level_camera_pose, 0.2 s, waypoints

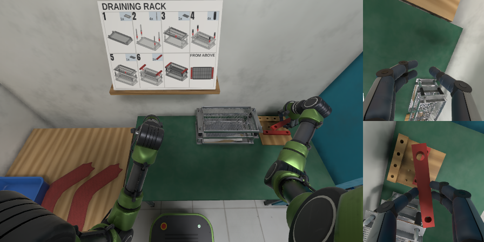R 566 732 505, 18 98 8, 41 0 -91, 20, tips 0 -17 145, 12 20 147, -12 21 146. L -123 652 381, -5 96 26, -16 -26 95, 22, tips 0 20 145, 12 -19 146, -12 -19 146. Base. Head 0 55. Camera 1716, 0 82 57, 100 0 0
R641683376518598508541500409020t500500500i500500500m500500500 L469663345495596526484474595022t500500500i500500500m500500500 B500500500 E500500

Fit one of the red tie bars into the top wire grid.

R636677379515598511560500420005t500515494i500484494m500486495
